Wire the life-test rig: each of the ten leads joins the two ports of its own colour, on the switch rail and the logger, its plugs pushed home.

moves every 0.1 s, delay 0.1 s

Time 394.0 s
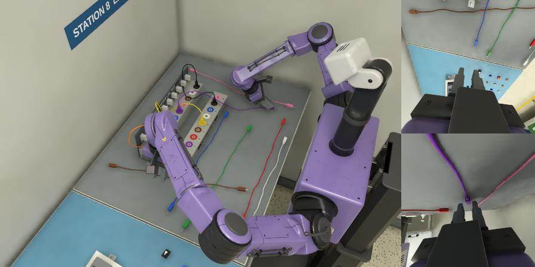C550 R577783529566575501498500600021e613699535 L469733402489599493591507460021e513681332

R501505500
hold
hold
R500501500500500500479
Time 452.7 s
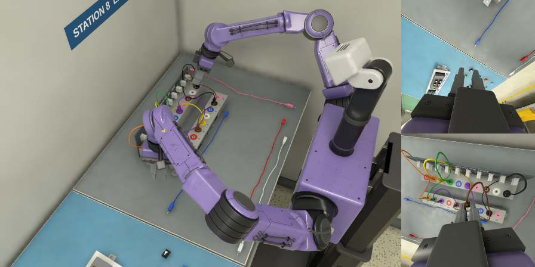C550 R494737516461592491503510599011e598673515 L469733402492598484600507493021e517674339

R487545530506492515500
R491544521505494511500
R495536513503497507500
R497526506
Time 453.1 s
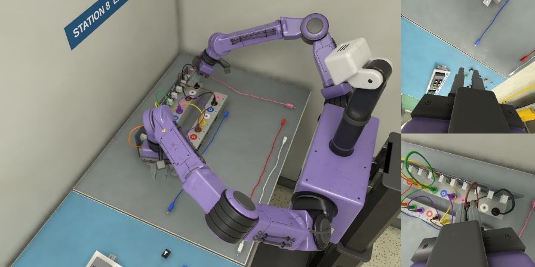C550 R489752529444583494491501600011e599684524 L469732402492598484600507493021e517674339

R499514502
R500506500500500501500
hold
hold
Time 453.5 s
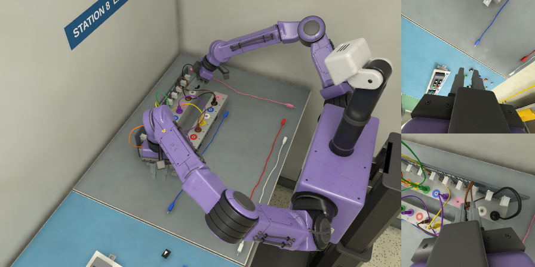C550 R488757530443582495491500600011e599685525 L469733402492598484600507493021e517674339

hold
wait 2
R502501498
R503503497500500499500
R504506496
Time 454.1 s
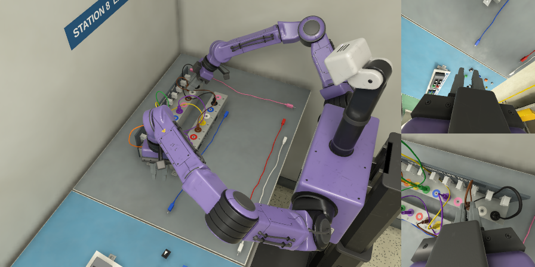C550 R488758530442582494491500600011e599685525 L469733402492598484600507493021e517674339

R503509497
R502513498
R501516499
R500516500
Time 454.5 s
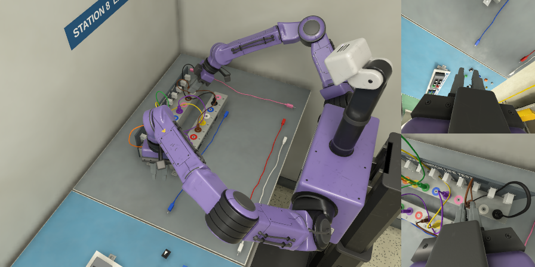C550 R489760529443582494491500600011e599685525 L469733402492598484600507493021e517674339

R499513500
R496508498
R492504496
R489501495
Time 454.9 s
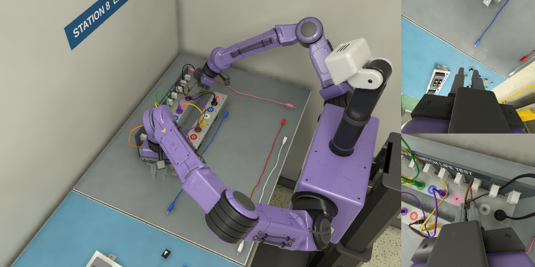C550 R489765529443582494491500600011e596687525 L469732402492598484600507493021e517674339

R489500496
R498499502
R507499507
R509498508
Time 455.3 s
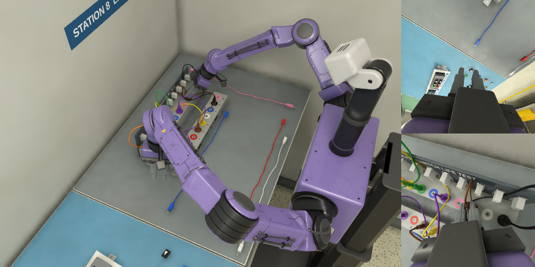C550 R486765528443582494491500600011e595687524 L469733402492598484600507493021e517674339

hold
R502500501
hold
hold
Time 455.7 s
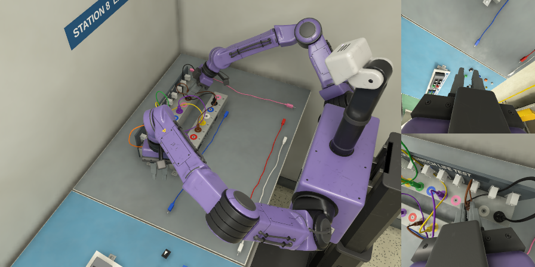C550 R488765530443582494491500600011e596687525 L469732402492598484600507493021e517674339

R502500502501500500500
R504500503
R500500502
R494500499
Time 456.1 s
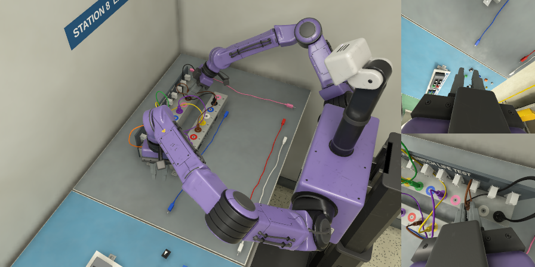C550 R489765530443582495491500600011e597687525 L469733402492598484600507493021e517674339

R488500497e491505499
R488501497
R498500500
R508499502
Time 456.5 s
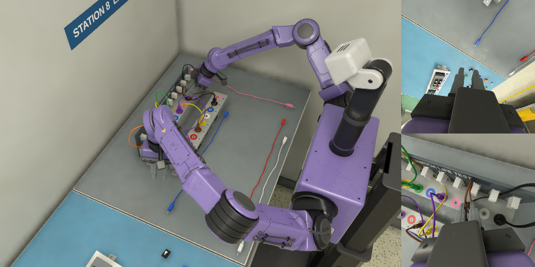C550 R485765529443582495491499600011e594688525 L469733402492598484600507493021e517674339

R511499502
hold
hold
hold
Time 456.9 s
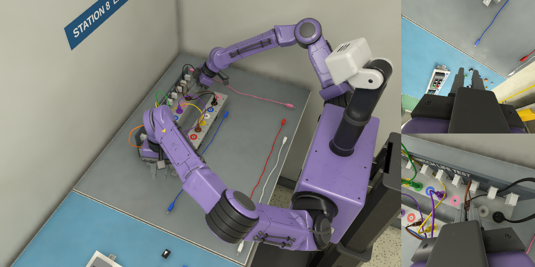C550 R488765530443582495491499600011e596688525 L469732402492598484600507493021e517674339

R497500500
R495499501
R493499501
R494500501
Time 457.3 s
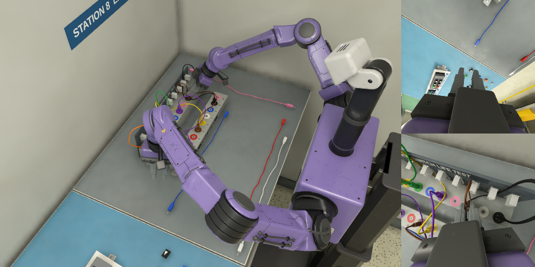C550 R487765530443582495491500600011e595688525 L469732402492598484600507493021e517674339

R499501500
R505501499
R507500499
R507500499
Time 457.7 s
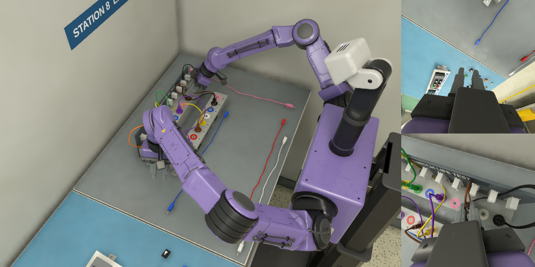C550 R486765530443582495491499600011e595688525 L469733402492598484600507493021e517674339

R503502499
R501506499
R500511499
R500516500
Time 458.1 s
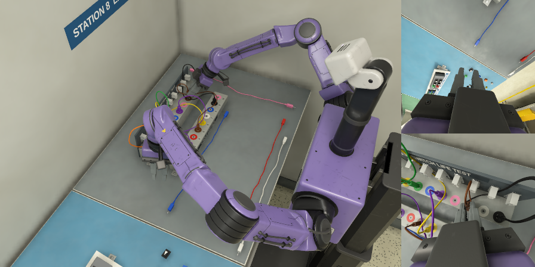C550 R488766530443582495491499600011e596688525 L469732402492598484600507493021e517674339

R501519500
R500521500
R500519500
R500517500
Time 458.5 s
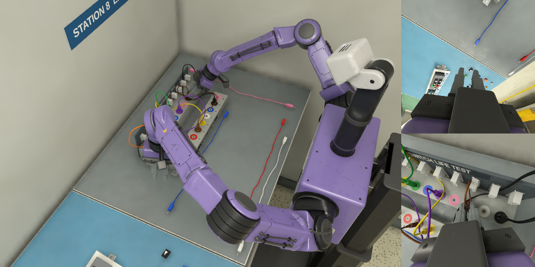C550 R488768530441581496491499600011e596689526 L469732402492598484599507493021e517674339

R500510500499500497500
R500506500
R500502500
R500498500
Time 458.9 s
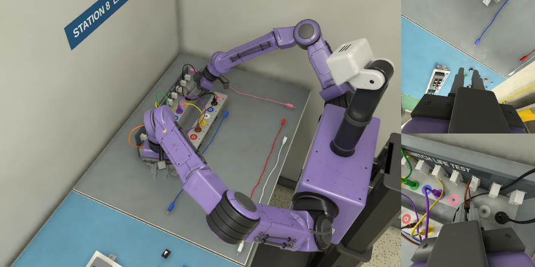C550 R488769530441581495491499600011e596689526 L469732402492598484600507493021e517674339

hold
hold
hold
R500498500500500500510
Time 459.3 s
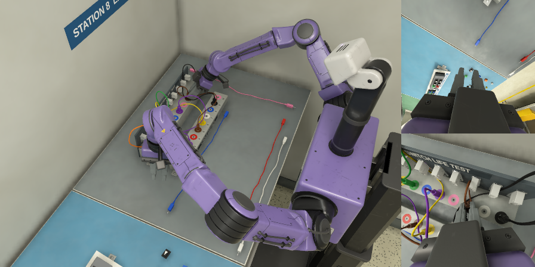C550 R488769530443582495491500600011e595689525 L469733402492598484600507493021e517674339

hold
hold
hold
hold
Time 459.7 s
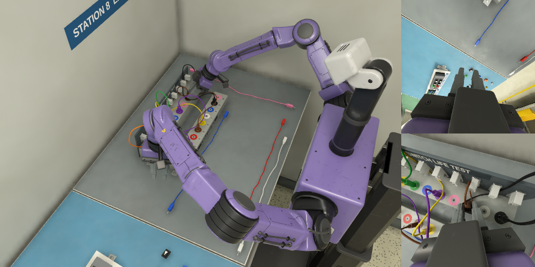C550 R488769530443582495491500600021e595688525 L469732402492598484600507493021e517674339

hold
R502495500
R505488500
R510476500499500498500
R516466501499501495500
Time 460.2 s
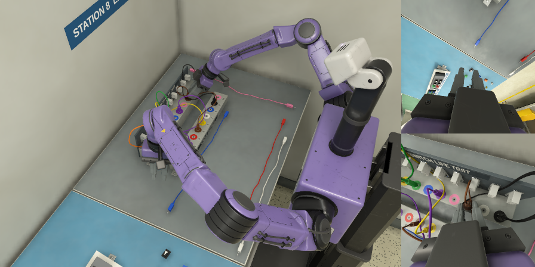C550 R489766530443582495491500600021e596688525 L469733402492598484600507493021e517674339

R524458502498502490500e520482496
R532455502498504486500e520479493
R539457503497505482500
R544461503497505480500
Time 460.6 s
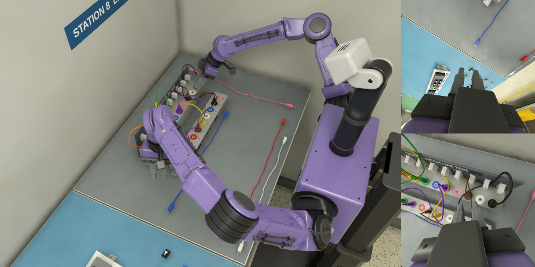C550 R497753531452588495494503600021e603682524 L469733402492598484600507493021e517674339

R549468503496506478500
R553473503496506477500
R556479503496506477500
R557484504496506477500
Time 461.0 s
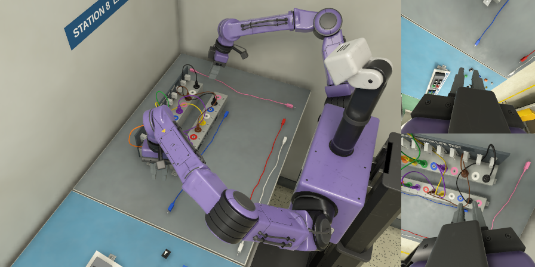C550 R516741532478597493503508600021e610674519 L469733402492598484600507493021e517674339

R559489503496506477500e513490494
R560494503496506477500
R560499503496505477500
R560503503496505477500
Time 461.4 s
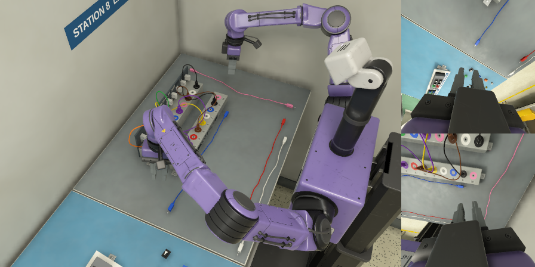C550 R534738533500599490512510599021e614671518 L469732402492598484600507493021e517674339

R560507503496506477500
R559511502496506477500e507496496
R559516501496506477500e504498497
R557520501496506476500e501499499
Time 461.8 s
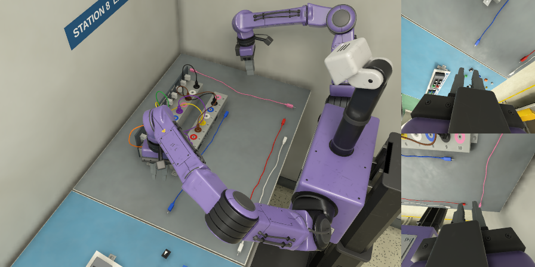C550 R554740534524596485521510597021e618668516 L469733402492598484600507493021e517674339

R556524501496506476500
R553528500496506477500
R551532499496506477500
R548536498496506478500
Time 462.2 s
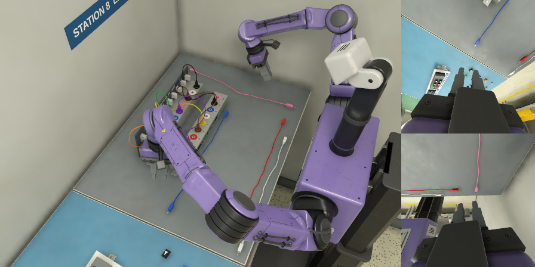C550 R575750534550583477531508595021e617669516 L469732402492598484600507493021e517674339

R544540498496506478500e481515511
R540542498496505478500e478520515
R534542498497505480500e476524516
R528539497497504483500e477523515
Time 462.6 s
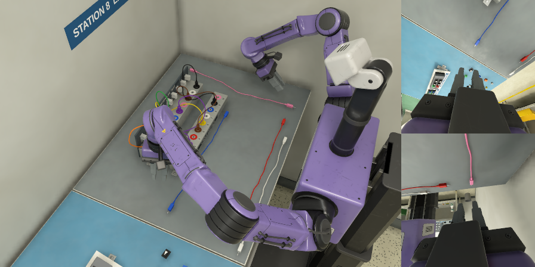C550 R588762533566569470538504592021e612673519 L469732402492598484600507493021e517674339

R520530497498503488500
R513521498499502492500
R506511499
hold
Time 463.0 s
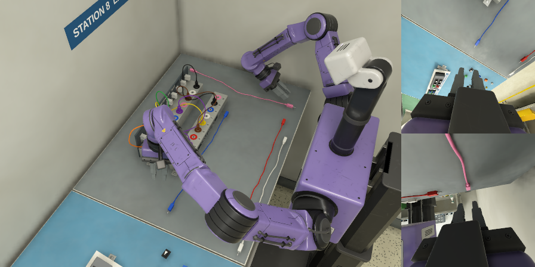C550 R595773533574557466542500591021e604680524 L469733402492598484600507493021e517674339

hold
hold
R502504500500501500500
R504510500500502500500
R508519500500504500500
